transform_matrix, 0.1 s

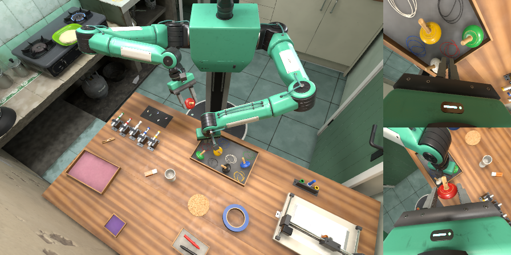R 453 -137 278, 42 35 -84, 64 -77 0, 48. L 520 -53 58, -11 -4 -99, 22 -98 1, 7. Base. Camera 1038 -45 1035, -52 -8 -85, -9 100 -5
right matrix: 0.645 0.638 0.421 0.453 0.533 -0.770 0.350 -0.137 0.548 -0.001 -0.837 0.278; gripper: 0.048
left matrix: 0.969 0.217 -0.114 0.520 0.214 -0.976 -0.037 -0.053 -0.119 0.011 -0.993 0.058; gripper: 0.007
base: 0.000 0.000 0.000

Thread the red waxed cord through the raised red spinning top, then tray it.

right matrix: 0.645 0.638 0.421 0.453 0.533 -0.770 0.351 -0.138 0.548 -0.002 -0.836 0.278; gripper: 0.039
left matrix: 0.961 0.251 -0.117 0.519 0.248 -0.968 -0.040 -0.054 -0.124 0.009 -0.992 0.054; gripper: 0.009
